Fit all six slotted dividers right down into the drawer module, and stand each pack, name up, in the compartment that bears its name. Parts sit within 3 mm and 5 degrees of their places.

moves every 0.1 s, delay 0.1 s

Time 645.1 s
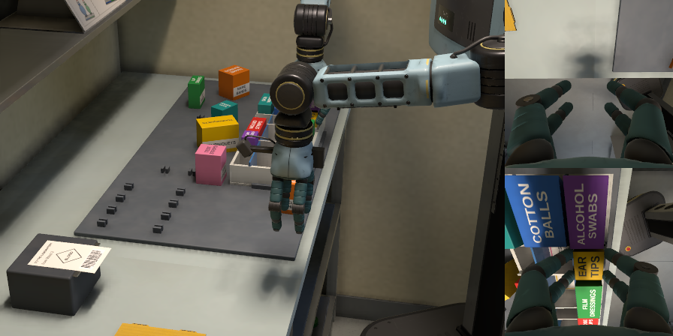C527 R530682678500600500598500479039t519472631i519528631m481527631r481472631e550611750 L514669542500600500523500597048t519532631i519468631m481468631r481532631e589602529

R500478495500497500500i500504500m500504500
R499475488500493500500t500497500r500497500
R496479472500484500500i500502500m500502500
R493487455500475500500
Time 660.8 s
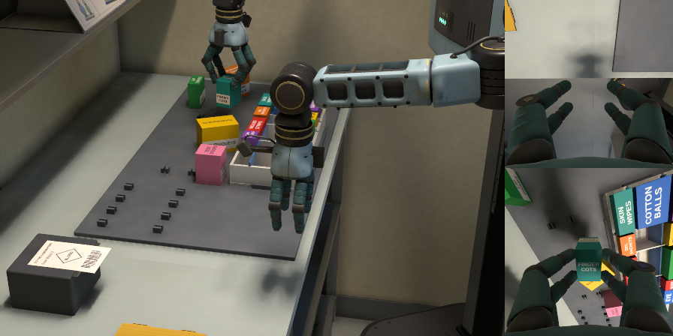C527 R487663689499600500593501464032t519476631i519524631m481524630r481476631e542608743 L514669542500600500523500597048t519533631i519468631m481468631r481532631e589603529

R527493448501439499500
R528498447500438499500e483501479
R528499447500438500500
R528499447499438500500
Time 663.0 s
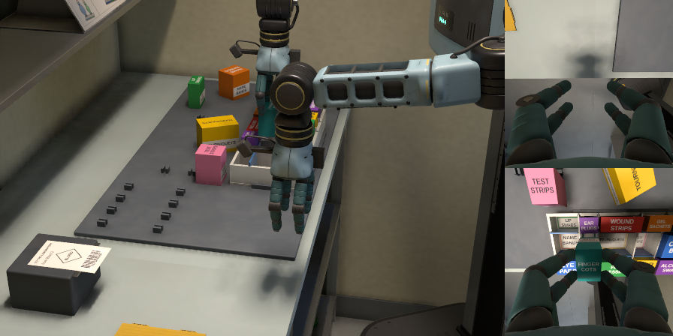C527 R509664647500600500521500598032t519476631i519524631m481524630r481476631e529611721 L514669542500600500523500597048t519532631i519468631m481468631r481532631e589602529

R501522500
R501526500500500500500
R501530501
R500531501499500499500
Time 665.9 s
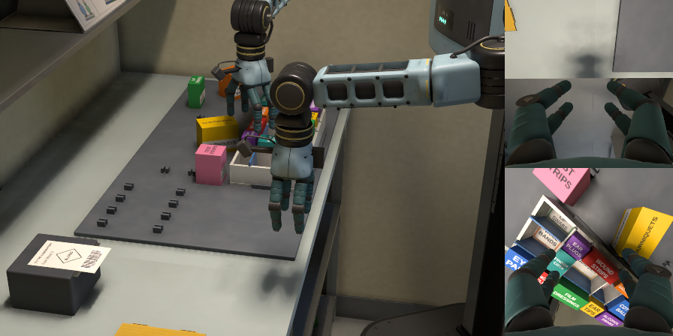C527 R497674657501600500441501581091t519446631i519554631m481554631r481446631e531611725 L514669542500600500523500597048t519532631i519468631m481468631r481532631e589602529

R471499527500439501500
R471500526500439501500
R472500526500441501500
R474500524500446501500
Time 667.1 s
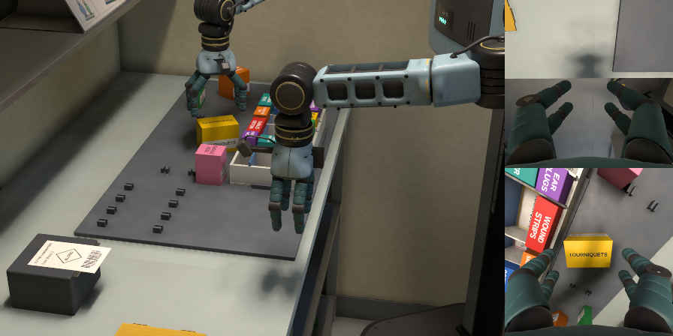C527 R479674672500600500404500472092t519446631i519554631m481554631r481445631e531609727 L514669542500600500522500597048t519533631i519468631m481468631r481532631e589602529

R502506500
R503512500
R503519500499500501500
R502521500
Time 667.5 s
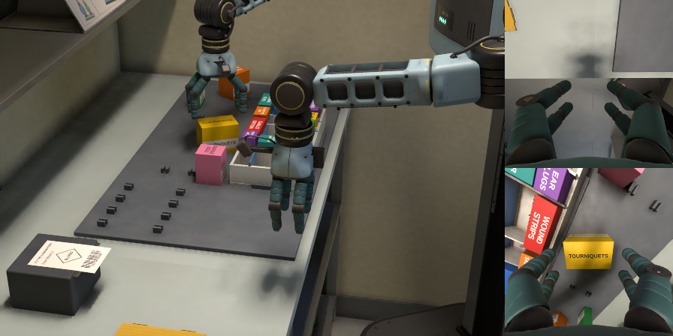C527 R479676672500600500404500472092t519446631i519554631m481554631r481445631e531610727 L514669542500600500523500597048t519533631i519468631m481468631r481532631e589602529

R502518500
R501514500
R501508500500500500500
hold
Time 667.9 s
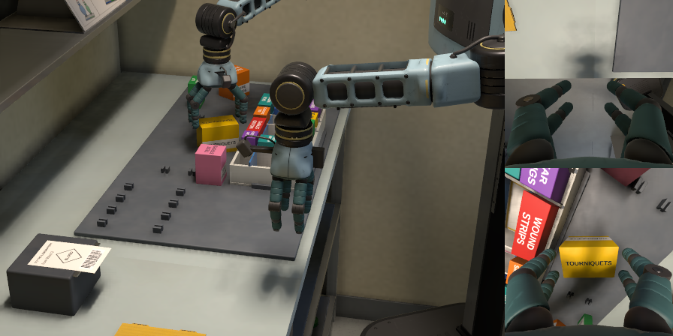C527 R479682672500600500404500472092t519446631i519554631m481554631r481445631e532612727 L514669542500600500523500597048t519533631i519468631m481468631r481532631e589602529

R501501500
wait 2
Rt500505500i500496500m500495500r500504500
R501500500
Rt500505500i500496500m500495500r500504500
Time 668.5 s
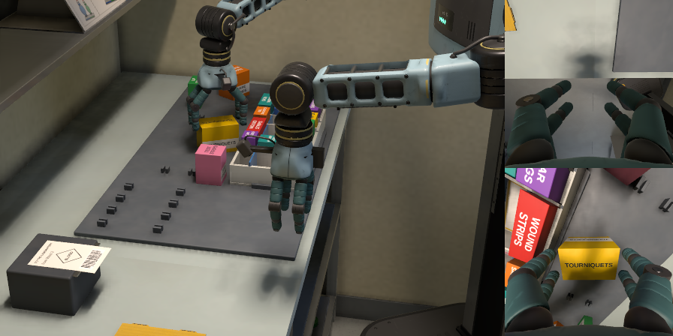C527 R479682672500600500404500472090t519447631i519554631m481553631r481446631e532613727 L514669542500600500523500597048t519533631i519468631m481468631r481532631e589602529

Rt500505500i500495500m500495500r500504500
Rt500505500m500495500r500505500
Rt500499500i500500499m500500501
Rt500501500i500499500m500498500r500501500
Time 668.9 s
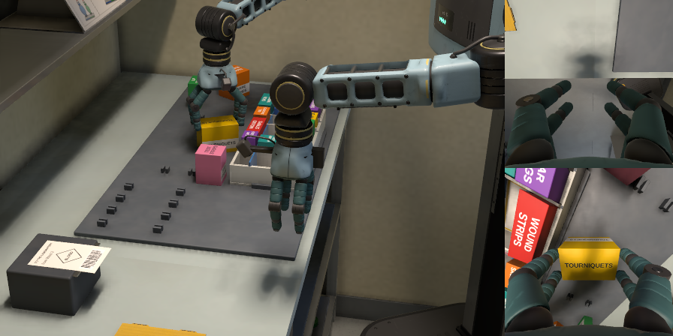C527 R479683672500600500404500472082t519452631i519550631m481549631r481451631e532613727 L514669542500600500523500597048t519533631i519468631m481468631r481532631e589602529

Rt500505501i500493501m500492501r500505501
Rt500506500i500491501m500490500r500506500
Rm500492500
hold
Rr500506501
R501494500
R501486500
R502471500500502500500
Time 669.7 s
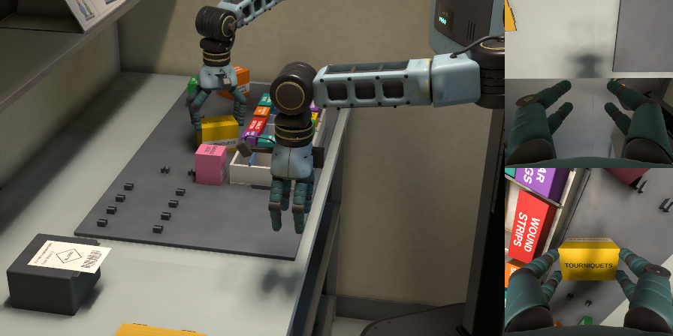C527 R479683672500600500404500472080t519453631i519549631m481548631r481452631e532613727 L514669542500600500523500597048t519533631i519468631m481468631r481532631e589602529

R505453500500506500500
R510444498500515500500
R516443497500527500500
R524455494500539500500
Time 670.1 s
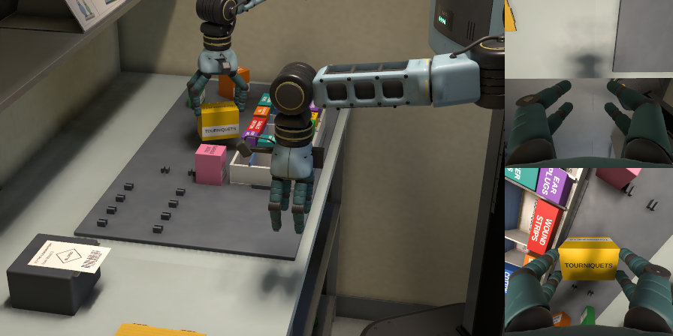C527 R480672672500600500403499477080t519453631i519549631m481548631r481452631e532609729 L514669542500600500523500597048t519532631i519468631m481468631r481532631e589602529

R529471493500550499500e504489509
R533485491500556499500
R535494491500560499500
R536497491500561499500
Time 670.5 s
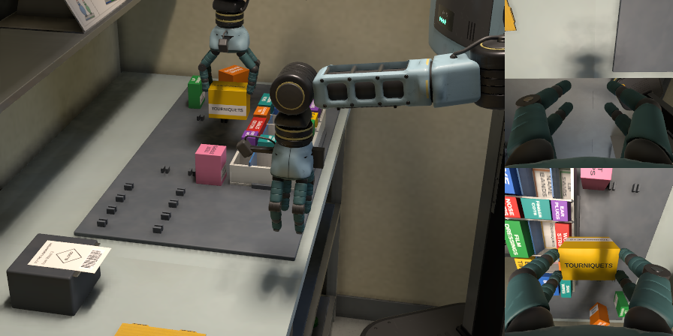C527 R487660670499600500402499522080t519453631i519549631m481548631r481452631e533605732 L514669542500600500522500597048t519532631i519468631m481468631r481532631e589602529

R536499491500562499500
R536499491500563499500
R536500490499563500500
R536499490499562500500
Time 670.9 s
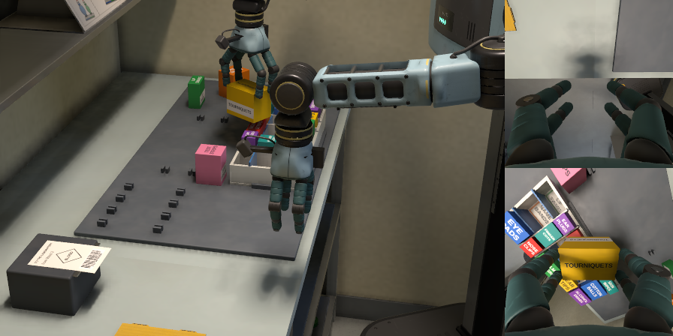C527 R498660667500600500435500576080t519453631i519549631m481548631r481452631e535605734 L514669542500600500523500597048t519532631i519468631m481468631r481532631e589602529

R535500491499560500500
R532500492500554499500e501499502
R526501493500545499500
R519502495500532499500
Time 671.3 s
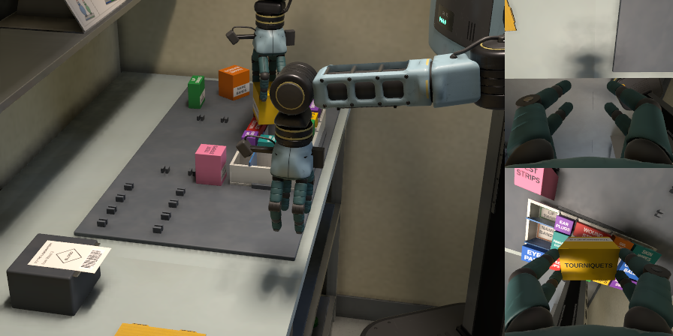C527 R508660664499600500492500600080t519453631i519549631m481548631r481452631e536606736 L514669542500600500523500597048t519533631i519468631m481468631r481532631e589602529

R512504497500520499500
R506504499
hold
hold
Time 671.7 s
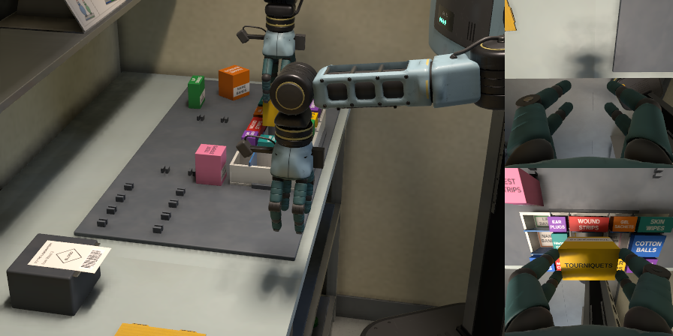C527 R513661663500600500520500598080t519453631i519549631m481548631r481452631e536606736 L514669542500600500523500597048t519533631i519468631m481468631r481532631e589602529

hold
hold
R500505500500499500500
R500510501500498500500
R500515501
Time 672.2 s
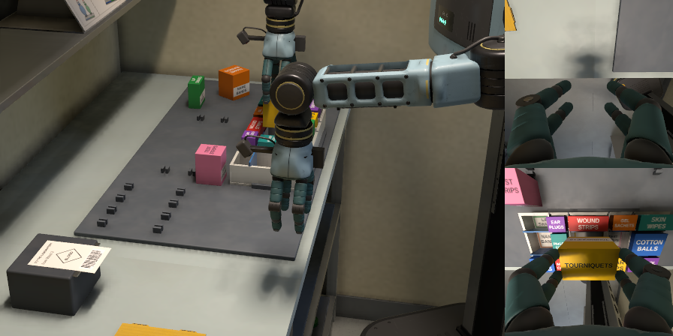C527 R513662663500600500521500598080t519453631i519549631m481548631r481452631e536606736 L514669542500600500523500597048t519532631i519468631m481468631r481532631e589602529

R500517501
R500522500
R501526500
R501527500
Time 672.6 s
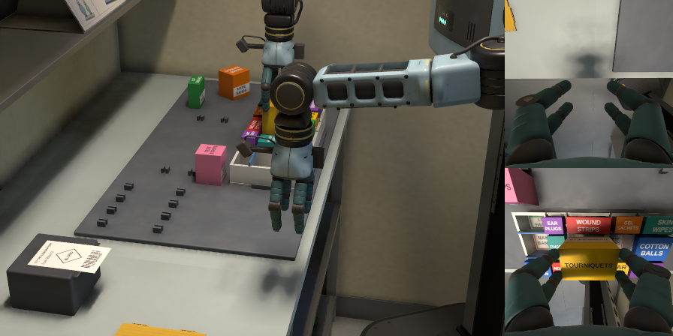C527 R512667663500600500520500598080t519453631i519549631m481548631r481452631e536608736 L514669542500600500523500597048t519533631i519468631m481468631r481532631e589602529

R501525500
R501522500
R501518500
R501514500
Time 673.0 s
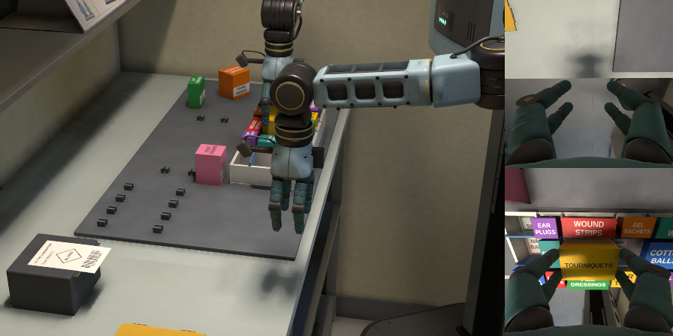C527 R512675663501600500520500598080t519453631i519549631m481548631r481452631e536611735 L514669542500600500523500597048t519533631i519468631m481468631r481532631e589602529

R501509500
R501505500
hold
hold
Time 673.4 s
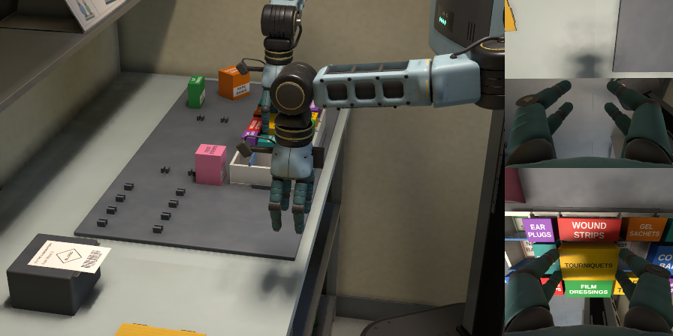C527 R512679663500600500520500598080t519453631i519549631m481548631r481452631e536612735 L514669542500600500523500597048t519533631i519468631m481468631r481532631e589602529

hold
Rt500504500i500495500m500495500r500504500
R501498500t500501500i500498500m500498500r500501500
R501493500t500499500i500501500m500501500r500499500
R499488499t500497500i500503500m500503500r500497500
R492485493t500495500i500505500m500505500r500495500
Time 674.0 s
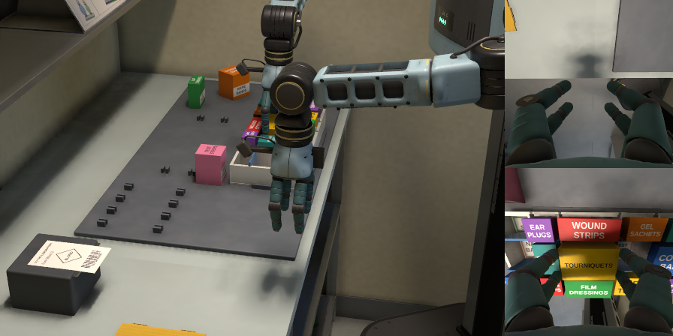C527 R512679663500600500520500598082t519452631i519549631m481549631r481451631e536612735 L514669542500600500523500597048t519533631i519468631m481468631r481532631e589602529

R482486485
R467489472t500497500i500502500r500498500
R453494461500501500500
R442497453
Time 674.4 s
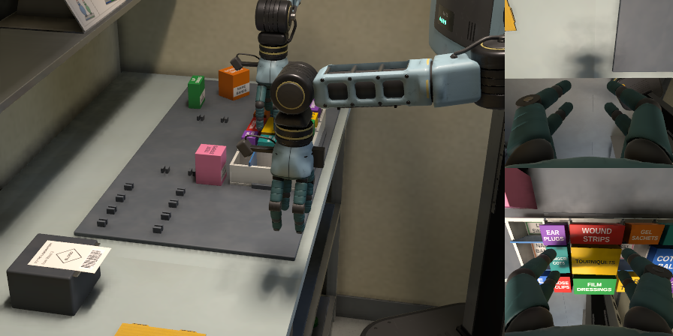C527 R508675660500600500520500598090t519447631i519554631m481553631r481447631e534611731 L514669542500600500523500597048t519533631i519468631m481468631r481532631e589602529

R437498448
R437498448
R442498451499501502500
R454499461
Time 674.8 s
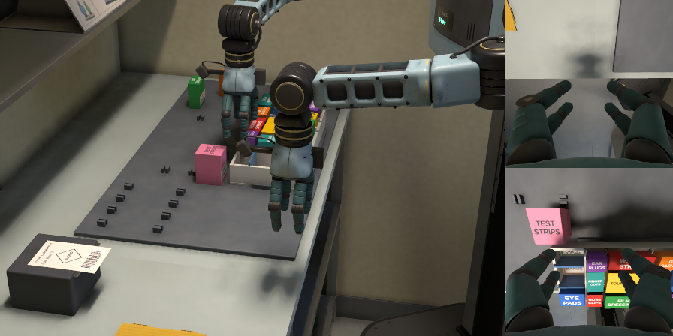C527 R490674645502600501520499598091t519446631i519554631m481553631r481447631e526612711 L514669542500600500523500597048t519533631i519468631m481468631r481532631e589602529

R467499472
R481499484
hold
hold
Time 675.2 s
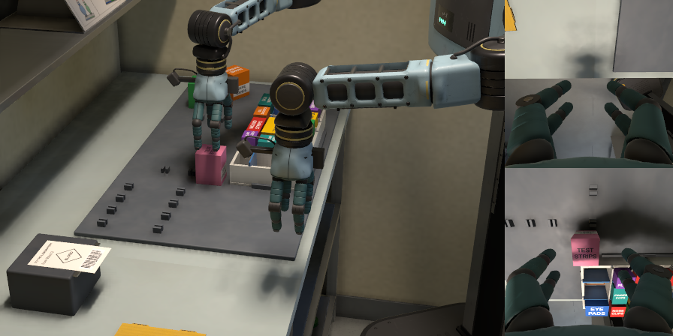C527 R478674634501600500521500598091t519446631i519554631m481554631r481447631e525612694 L514669542500600500523500597048t519533631i519468631m481468631r481532631e589602529

R499500500
hold
hold
hold
hold
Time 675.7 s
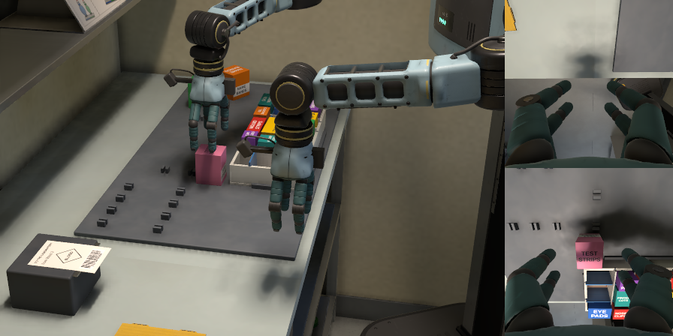C527 R477674633500600500521500598091t519446631i519554631m481554631r481447631e525612693 L514669542500600500523500597048t519533631i519468631m481468631r481532631e589602529

hold
hold
R501499502
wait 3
R502505501t500507500i500494500m500493500r500505500
R502510501t500513500i500488500m500487500r500511500
R502516501t500513500i500488500m500487500r500511500
R501518501t500510500i500488500m500489500r500511500
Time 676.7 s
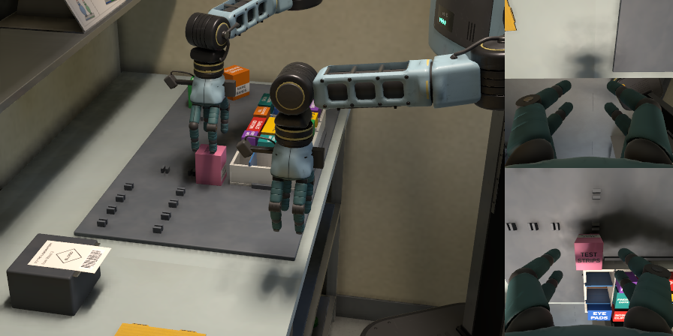C527 R477676634500600500521500598074t519456631i519546631m481545631r481453631e525612693 L514669542500600500523500597048t519533631i519468631m481468631r481532631e589602529

R501517501i500495500m500495500r500504500
R501513501t500503500i500495500m500496500r500504500
R501508501i500498500r500502500
R501504501t500505500i500492500m500492500r500507500
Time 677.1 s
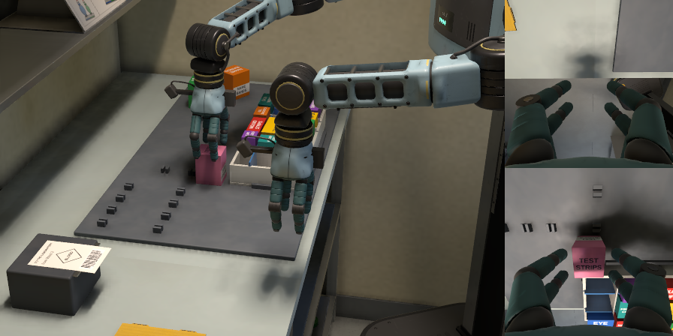C527 R477681634500600500521500598059t519463631i519538631m481538631r481461631e526615692 L514669542500600500523500597048t519533631i519468631m481468631r481532631e589602529

Rt500502500i500498500m500498500r500502500
Rt500499500m500501500r500502500
Ri500502500
hold
Rt500505500i500495500m500495500r500505500
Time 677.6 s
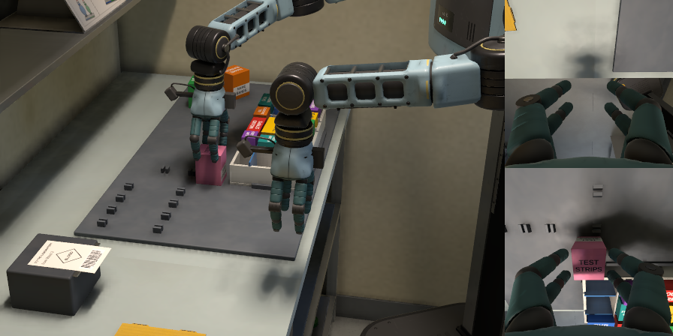C527 R477682634500600500521500598056t519464631i519536631m481536631r481464631e526615692 L514669542500600500523500597048t519533631i519468631m481468631r481532631e589602529

Rt500505500i500495500m500495500
R501500501t500505500i500495500m500495500r500505500
Rt500505500i500495500m500495500r500505500
Rt500505500i500495500m500495500r500506500
Rt500501500i500498500m500498500r500502500
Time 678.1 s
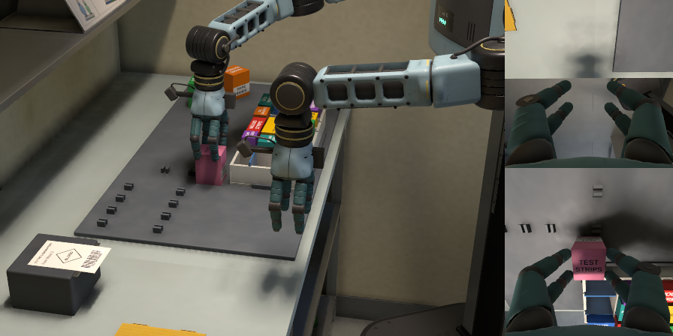C527 R477682634500600500521500598045t519469631i519531631m481531631r481469632e526615692 L514669542500600500523500597048t519533631i519468631m481468631r481532631e589602529

Rt500504499i500493498m500493498r500507498
Ri500492498
Rm500493499
Ri500493499
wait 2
R501497501
R502490501
R502480501
R502462502
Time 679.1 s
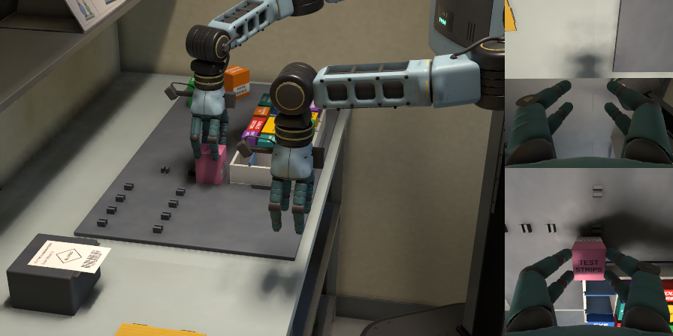C527 R477681634500600500521500598044t519470631i519530631m481530631r481470631e526615692 L514669542500600500523500597048t519532631i519468631m481468631r481532631e589602529

R505447504
R512443513
R521449524
R533464538
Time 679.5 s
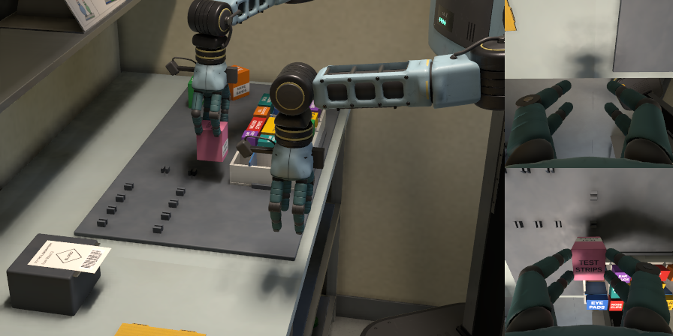C527 R478666635500600500521500598044t519470631i519530631m481530631r481470631e524610696 L514669542500600500523500597048t519533631i519468631m481468631r481532631e589602529

R542478550
R550491558e517494572
R554497563e524496573
R556500564
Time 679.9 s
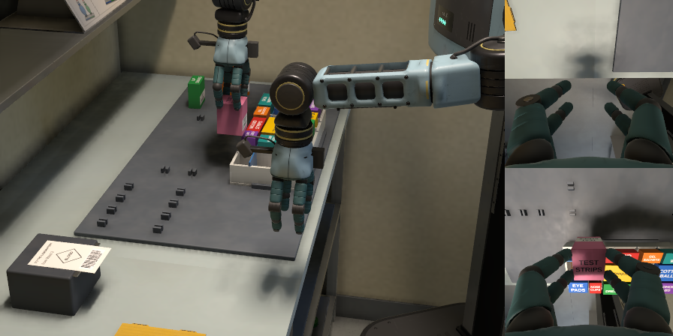C527 R491659652498600499521501598044t519470631i519530631m481530631r481470631e528606720 L514669542500600500523500597048t519532631i519468631m481468631r481532631e589603529

R557500564
R556500562
R553501559
R545501551
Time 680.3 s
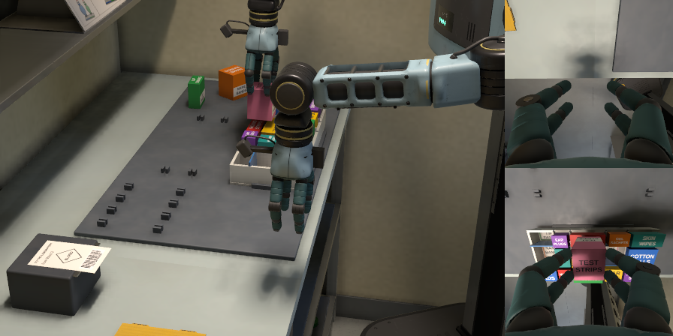C527 R505659668499600499521501598044t519470631i519530631m481530631r481470631e536605736 L514669542500600500522500597048t519532631i519468631m481468631r481532631e589603529

R536503540
R524504526
R514505514
R506504506
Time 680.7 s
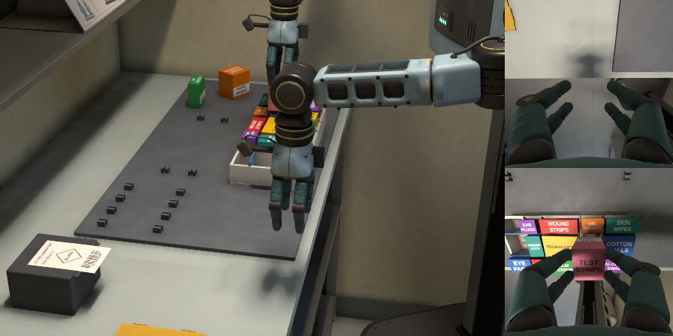C527 R516660681499600499521501598044t519470631i519530631m481530631r481470631e548604750 L514669542500600500522500597048t519533631i519468631m481468631r481532631e589603529

hold
hold
hold
hold
R501504500
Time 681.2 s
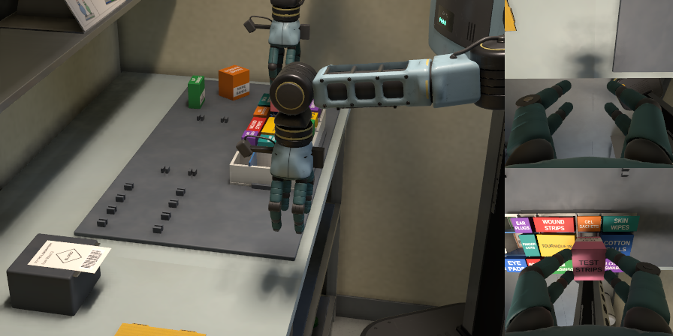C527 R516661681500600500521500598044t519470631i519530631m481530631r481470631e549604751 L514669542500600500523500597048t519533631i519468631m481468631r481532631e589603529

R501509499
R501514499
R501518500
R501522500
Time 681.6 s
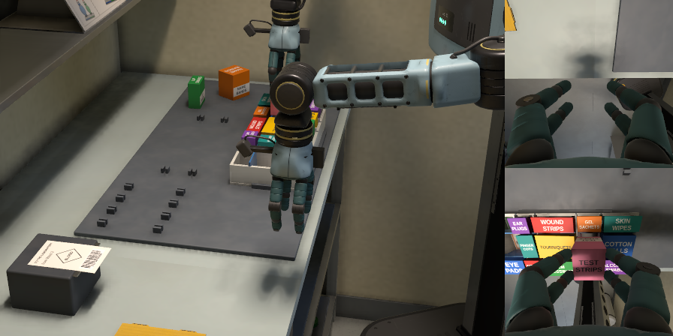C527 R516664681500600500521500598044t519470631i519530631m481530631r481470631e549605750 L514669542500600500523500597048t519533631i519468631m481468631r481532631e589603529

R501526500
R501526499
R502525499501500500500
R502522500
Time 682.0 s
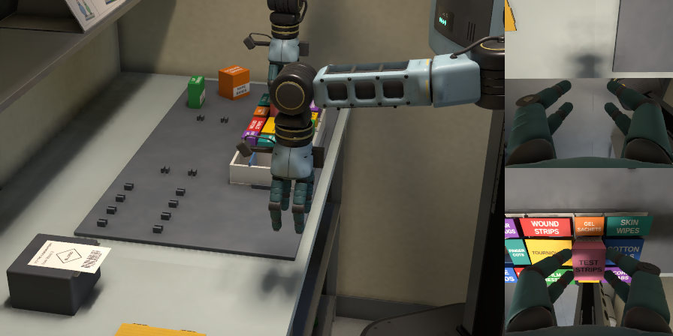C527 R516672681500600500521500598044t519470631i519530631m481530631r481470631e549607750 L514669542500600500523500597048t519532631i519468631m481468631r481532631e589603529

R502519500
R501514500
R501509500
R501505500
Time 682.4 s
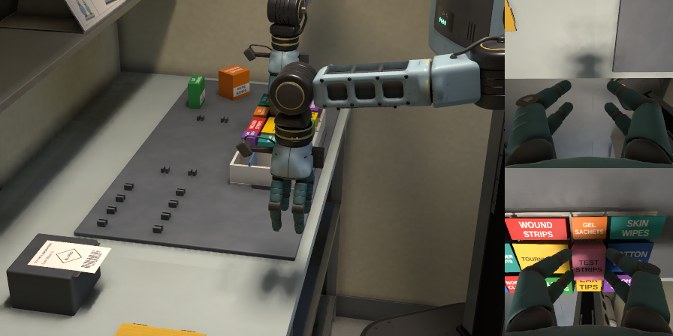C527 R516677681500600501521499598044t519470631i519530631m481530631r481470631e548608749 L514669542500600500523500597048t519533631i519468631m481468631r481532631e589603529

hold
hold
hold
R501499500
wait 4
R501499499
hold
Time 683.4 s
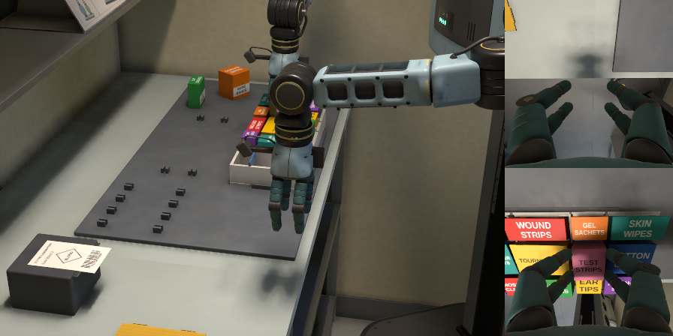C527 R516678681500600501521499598044t519470631i519530631m481530631r481470631e548609749 L514669542500600500523500597048t519533631i519468631m481468631r481532631e589603529

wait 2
R501499500t500503499i500495499m500495499r500505499
R501497500t500501500i500498500m500498500r500502500
R501494501t500499500i500501500m500501500r500499500
R499490502500501500500t500497500i500503500m500503500r500497500
R493488509500507500500t500496500i500504500m500504500r500496500
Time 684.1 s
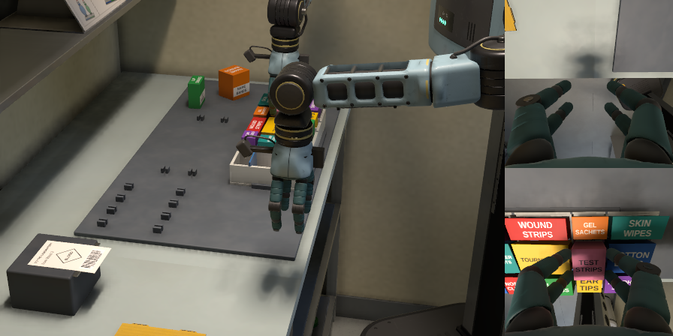C527 R516677681500600501521499598047t519469631i519532631m481531631r481469631e548609749 L514669542500600500523500597048t519533631i519468631m481468631r481532631e589603529

R484488519500514500500
R470492535500526500500t500498500
R457495550500537500500
R447498561500545500500i500501500m500501500r500499500
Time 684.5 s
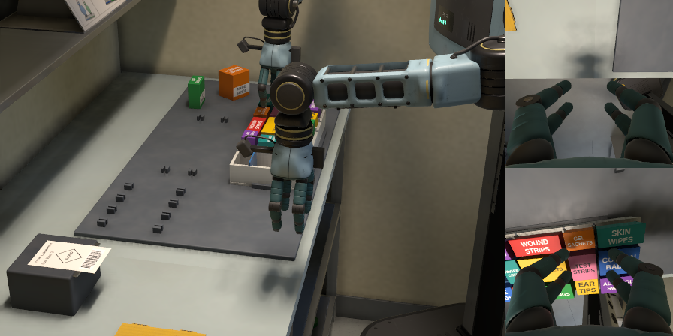C527 R511674687500600501536499593053t519465631i519535631m481535631r481465631e550607751 L514669542500600500523500597048t519533631i519468631m481468631r481532631e589603529

R442499567500549501500e506494505
R440499569500551501500e499494500
R439499570500552501500e493497495
R438499571501553501500
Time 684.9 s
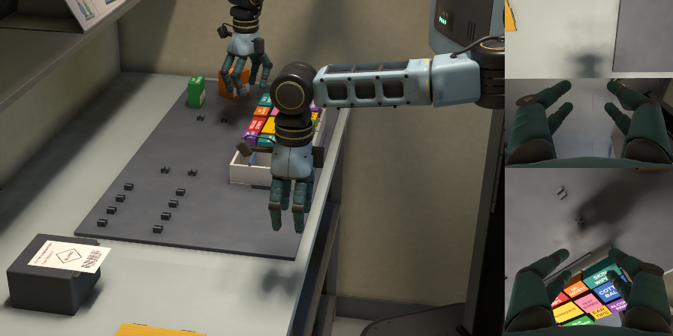C527 R493674706501600500577499564054t519465631i519535631m481535631r481465631e552606753 L514669542500600500523500597048t519533631i519468631m481468631r481532631e589602529

R439499571501553501500
R441499568501551501500
R446499563501547501500
R458499550501538501500
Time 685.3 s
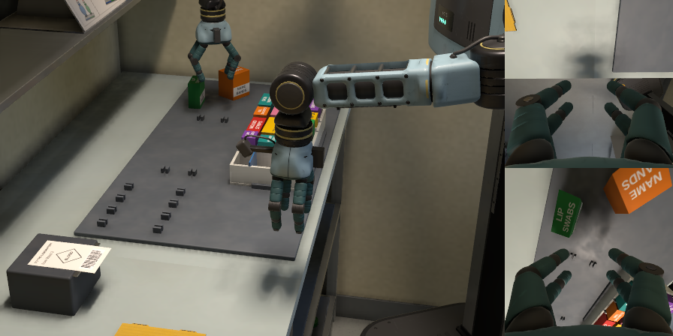C527 R474674727501600499599499515054t519465631i519535631m481535631r481465631e547606749 L514669542500600500523500597048t519533631i519468631m481468631r481532631e589602529

R470499535501528502500
R483499521
hold
R498499504501503501500
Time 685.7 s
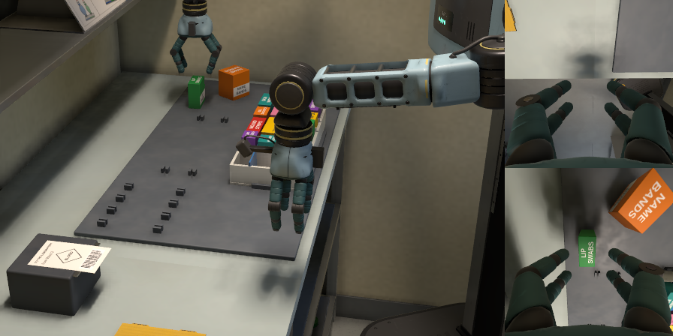C527 R464674738500600499599499486054t519465631i519535631m481535631r481465631e540608741 L514669542500600500523500597048t519533631i519468631m481468631r481532631e589602529

hold
hold
hold
R501509499501500500500t500505500i500495500m500495500r500505500
R502518499
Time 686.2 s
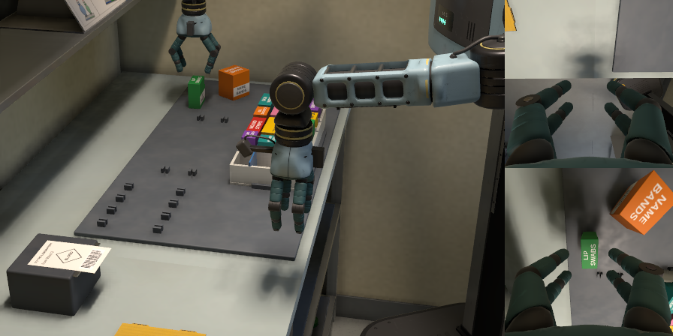C527 R464674739500600500599500484054t519465631i519535631m481535631r481465631e540608741 L514669542500600500522500597048t519533631i519468631m481468631r481532631e589602529

R502524499t500505500i500495500m500495500r500505500
R502524500501500500500t500501500i500499500m500499500r500501500
R502519500t500504500i500494499m500494499r500506499
R502514499t500502500i500497500m500497500r500503500
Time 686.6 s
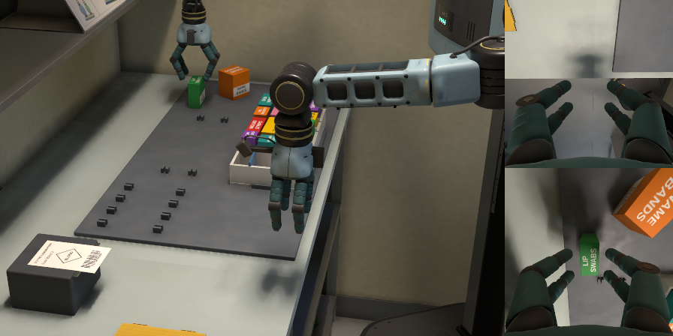C527 R464680739500600500599500484044t519470631i519531631m481531631r481469631e539610739 L514669542500600500523500597048t519532631i519468631m481468631r481532631e589602529

R502508499t500503499i500495499m500495499r500505499
Rt500501500i500499500m500499500r500501500
Ri500501500m500501500r500499500
Rt500499501
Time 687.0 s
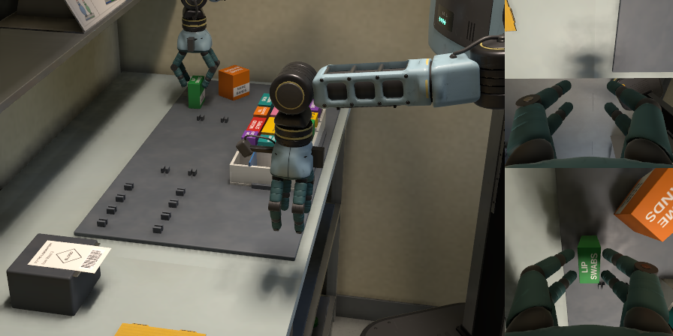C527 R464684739500600501599500484037t519473630i519526630m481526631r481474631e539612739 L514669542500600500523500597048t519533631i519468631m481468631r481532631e589602529

R501499500
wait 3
Rt500505500i500496501m500496501r500504501
hold
R502500499t500505500i500495500m500495500r500505500
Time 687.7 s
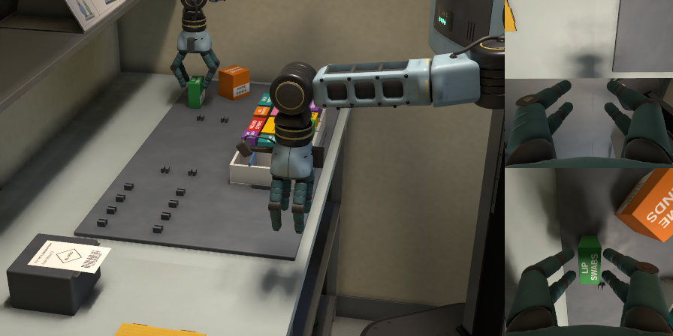C527 R464684739500600501599500484038t519473631i519527631m481527631r481473631e539612738 L514669542500600500523500597048t519533631i519468631m481468631r481532631e589602529

Rt500505500i500494500m500494500r500506500
Rt500505500i500494500m500494500r500506500
Rt500501500i500499500m500498500r500502500
Rt500504498i500495498m500495498r500505498
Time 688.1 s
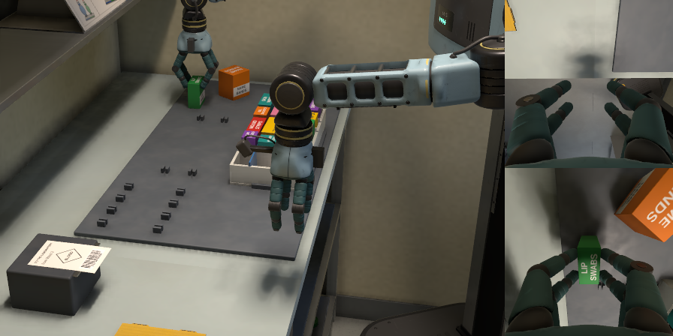C527 R464684739500600501599500484027t519479632i519522632m481522632r481478632e539612738 L514669542500600500523500597048t519533631i519468631m481468631r481532631e589602529

Rt500505498i500492497m500493497r500507497
hold
R501499500i500493498
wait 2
R501497499
R502490499
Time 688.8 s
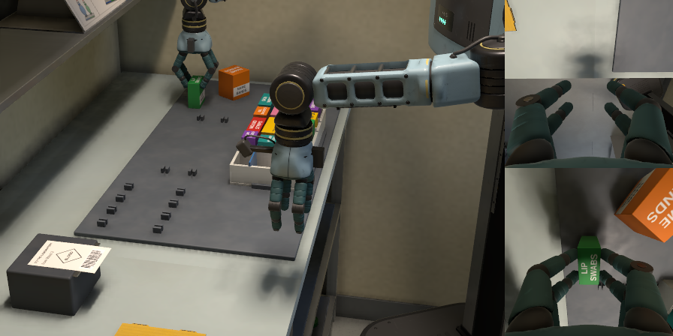C527 R464684739500600501599500484026t519479631i519522631m481521631r481479631e539612738 L514669542500600500523500597048t519533631i519468631m481468631r481532631e589602529

R502479497
R505461488
R508446475
R514442455
